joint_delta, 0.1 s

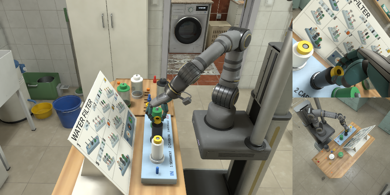R joints -53 -10 -9 116 -34 51 61, 381 213 151, -1 2 -100, 100 -3 -1, 21, tips 12 22 104, 20 56 105, 5 57 104. Torso joints 458. Base. Camera 408 883 684, 2 -84 -55, -100 -2 0

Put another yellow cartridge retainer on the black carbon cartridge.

R503503502515493484512485t501514496i499492498m500494498 B500500500
